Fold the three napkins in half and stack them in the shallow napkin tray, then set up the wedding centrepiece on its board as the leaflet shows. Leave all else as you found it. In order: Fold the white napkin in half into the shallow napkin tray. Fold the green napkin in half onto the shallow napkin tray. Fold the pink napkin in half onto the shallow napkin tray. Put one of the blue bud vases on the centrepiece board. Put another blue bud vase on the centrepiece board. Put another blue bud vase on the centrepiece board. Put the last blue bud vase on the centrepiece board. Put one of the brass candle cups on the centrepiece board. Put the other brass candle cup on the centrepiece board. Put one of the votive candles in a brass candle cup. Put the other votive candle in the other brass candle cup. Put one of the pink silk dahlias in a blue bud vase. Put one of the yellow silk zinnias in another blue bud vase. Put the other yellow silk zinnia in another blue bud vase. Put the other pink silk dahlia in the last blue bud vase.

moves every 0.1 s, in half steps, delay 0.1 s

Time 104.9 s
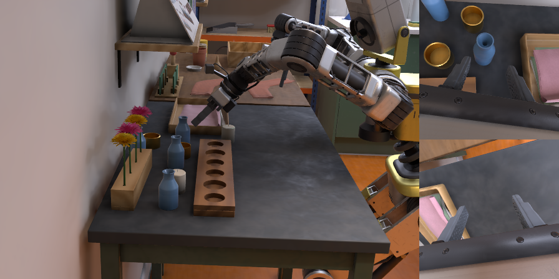C519 R555610726481598500598519499076e623577765 L492618628434574509519505598061e554551561

R507500501 L489506491
R503500500501500498500 L495502496502498501500
L498500499
hold
hold
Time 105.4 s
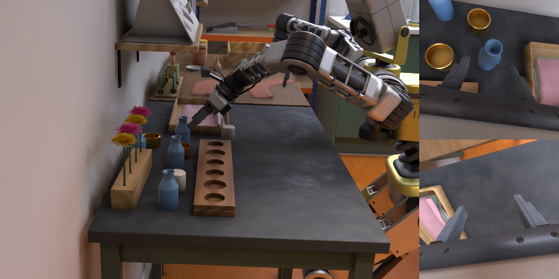C519 R557610726483599500598517499080e623577765 L489619626433574510514500599064e554552560

L496504502
L493508502
L488516503
L482520504501500498500
L476524504
L475526506
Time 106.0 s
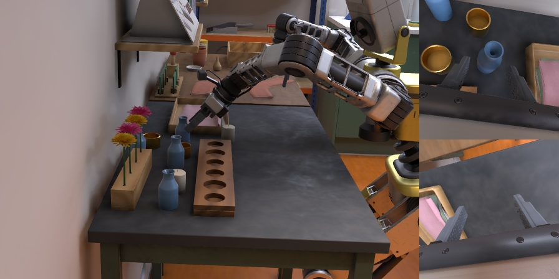C519 R557610726483599500599517499080e623577765 L487622627433574510514500599064e552555561

L476526504
L479522504
L485516503
L490512503
hold
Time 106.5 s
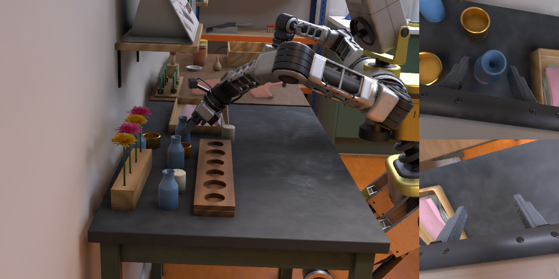C519 R557610726483599500599517499080e623577765 L481628628434574510514500599064e549559564

hold
hold
L498500499498500499492
hold
L500500500500500500492
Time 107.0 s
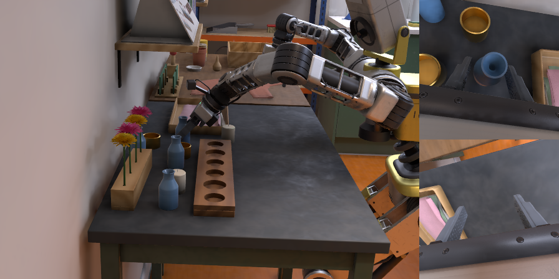C519 R557610726483599500598517499080e623577765 L480628628434575510514500599056e549560564

hold
L500500500500500500492
hold
L500500500500500500492
hold
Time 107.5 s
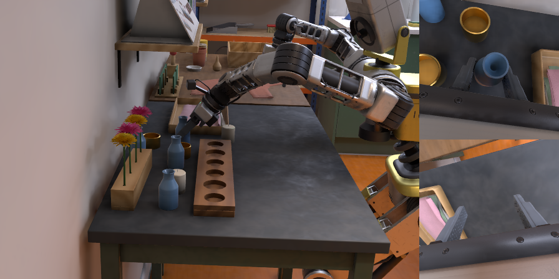C519 R557610726483599500598517499080e623577765 L480628628434574510514500599044e549560564

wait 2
L502490501
L502478501
L503466500
L503462500
L506468499e510480497
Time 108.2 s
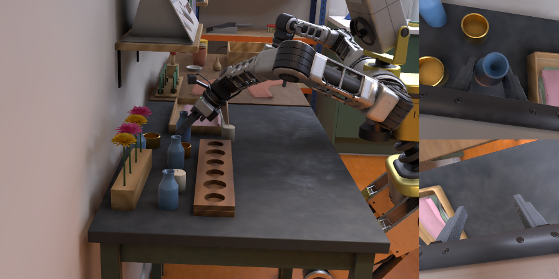C519 R557611726483599500599517499080e623577765 L481624628434574510514500599044e550558564

L507476498e510482497
L518486494
L527490488
L537492486
L541492484
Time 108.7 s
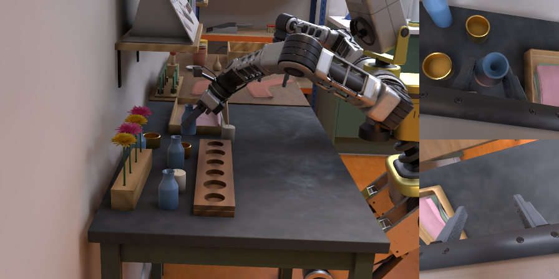C519 R557611726483599500599517499080e623577765 L485619626434574510514500599044e553554561

L544496483
L540496481
L537500478e517488475
L533502477
L530504475
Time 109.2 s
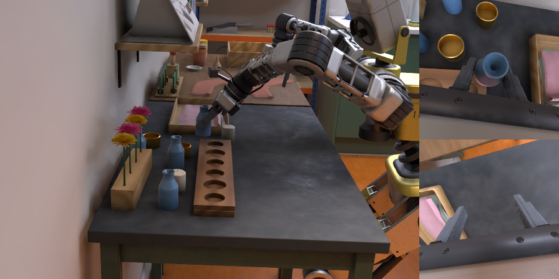C519 R557610726483598500598517499080e623577765 L496618621434574510514500599044e557551554

L531506471
L529506469e514514463
L524506473e510524462
L516506480
L511502486
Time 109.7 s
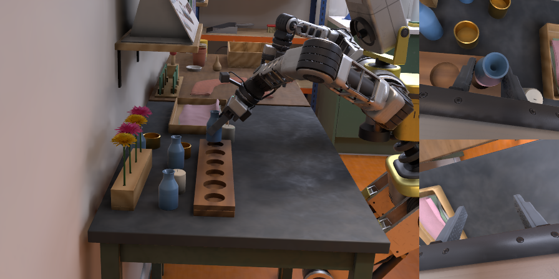C519 R557611726483599500599517499080e623577765 L503619614434574510514500599044e561553545

hold
L502500497
hold
L500500500
hold
L499500502
L499502502
hold
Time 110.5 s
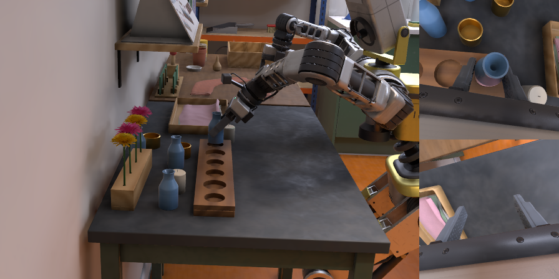C519 R557610726483599500599517499080e623577765 L504620613434574510514500599044e562554543

L500504500
L500508500
L500514500
L500516500
L500516500
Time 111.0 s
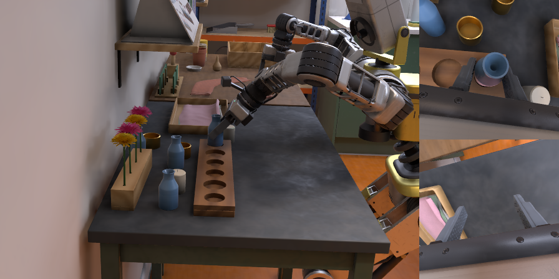C519 R557611726483599500599517499080e623577765 L504622613434574510514500599044e561555543

L500512500
L500508500
L500504500
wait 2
L500502500500500500514
hold
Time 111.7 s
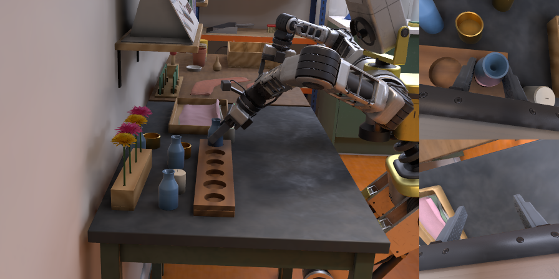C519 R557610726483598500598517499080e623577765 L504624613434574510514500599044e560557543

hold
hold
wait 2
L506494499
L514486498
L524474496
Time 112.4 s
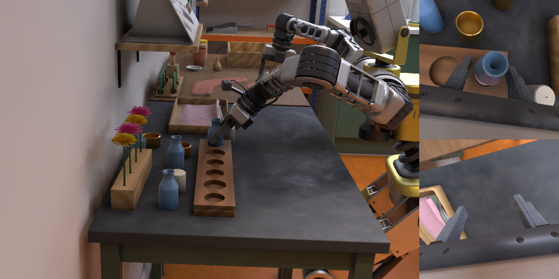C519 R557611726483599500599517499080e623577765 L505624613434574510514500599058e560557543

L532468495
L535464494
L532464495e524478488
L525468497e522478492
L517474495
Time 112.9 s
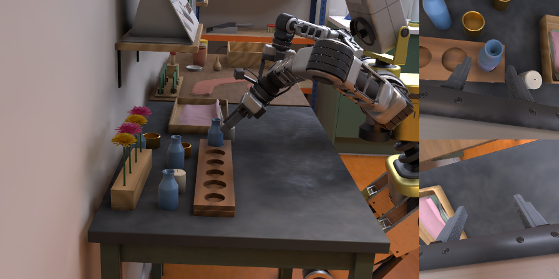C519 R557611726483599500599517499080e623577765 L513615611434574510515500599058e565553539

L502482484
L489488469500500500503
L478492450
L470492438500502500503
L466494436
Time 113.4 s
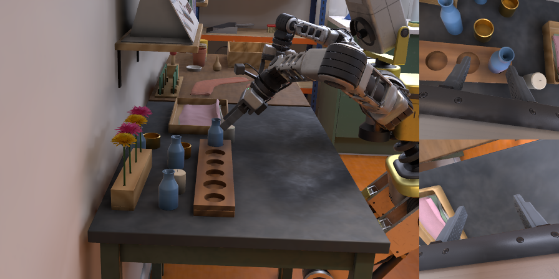C519 R557611726483599500598517499080e623577765 L511611603434574510515500599063e571554533

L466498440500502500500
L460504451500502500500e513538470
L456510458e502536481
L450518466e495528491
L445522470500502500500e491518498
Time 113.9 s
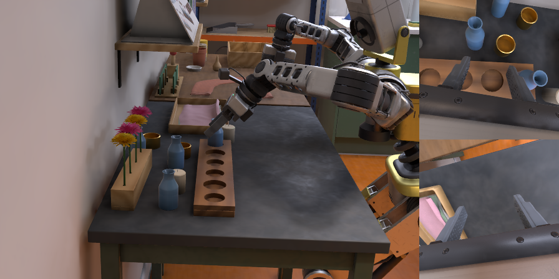C519 R557610726483598500598517499080e623577765 L501612589434575511517500599062e576563523

L445524472
L450524476
L462518483499500502500
L475512490
L488506496
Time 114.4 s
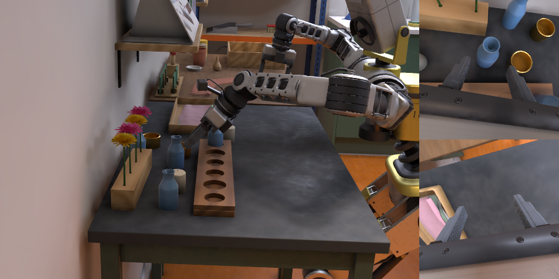C519 R557611726483599500599517499080e623577765 L488618583434575512517500598062e573567524

hold
hold
hold
L497504500
L492508501
L485516503
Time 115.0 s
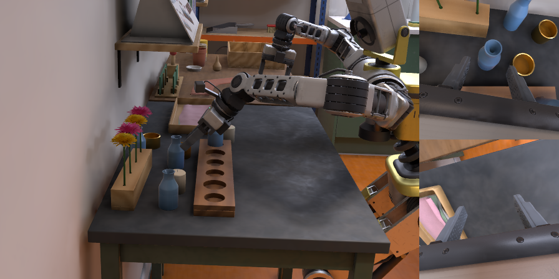C519 R557610726483599500598517499080e623577765 L487619583434574511517500598062e572567524

L482522504
L479526504
L476526504502502501500
L476526504
L479524504
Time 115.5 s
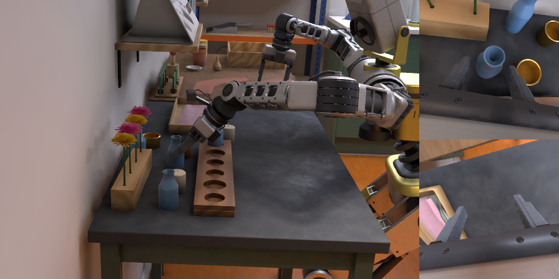C519 R557610726483598500598517499080e623577765 L481625584434574512518500598062e568569527

L485516503
L489510501e492514504
Le496516499
hold
L500500500
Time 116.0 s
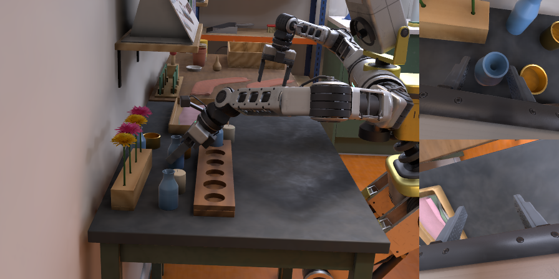C519 R557610726483598500598517499080e623577765 L478628584434574513518500598062e565572529

hold
hold
hold
L500500500500500500492
hold
L500500500500500500492
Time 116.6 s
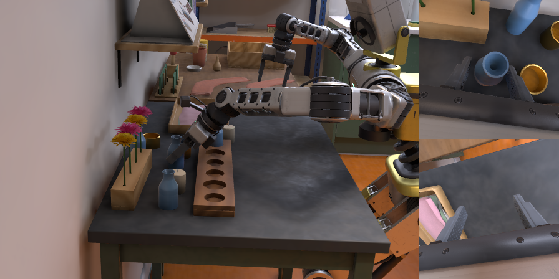C519 R557611726483599500599517499080e623577765 L478629584434574513518500598054e565572528

L500500500500500500492
L500500500500500500492
L500500500500500500492
hold
hold
L500500500500500500492
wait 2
L501488498
L501474498
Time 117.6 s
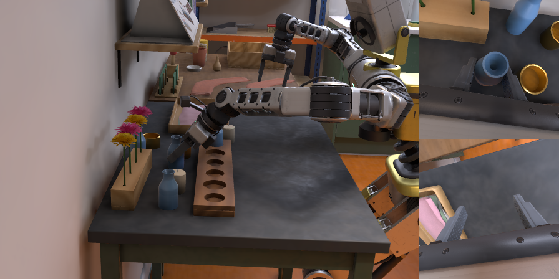C519 R557610726483599500598517499080e623577765 L478629584434574513518500598043e565572528

L501460498
L504458498
L507468495
L512482491500498500500
L519488482500494500500
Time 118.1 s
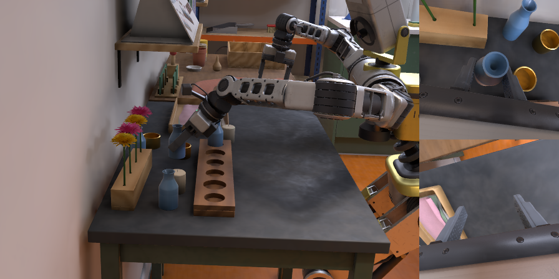C519 R557610726483599500598517499080e623577765 L479620583434574512518500598043e567570527

L527490475500490500500
L533494467500488500500e531496476
L537496463500488500500e535498474
L541496461500486500500e534512473
L540496462498484499500e534514473
